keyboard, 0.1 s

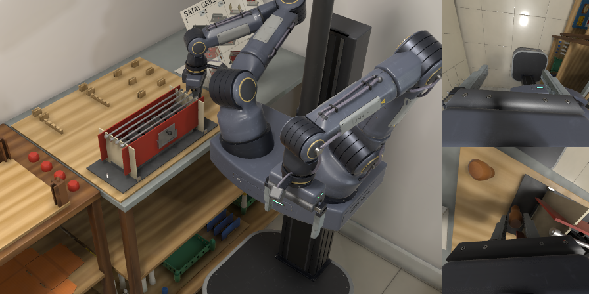R -61 1096 1535, 0 100 0, -18 0 -98, 33. L 169 902 833, 0 100 0, -77 0 64, 110. Base. Camera 1178, 1 64 76, 100 -2 0

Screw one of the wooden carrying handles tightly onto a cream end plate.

R> f1 w1 x33
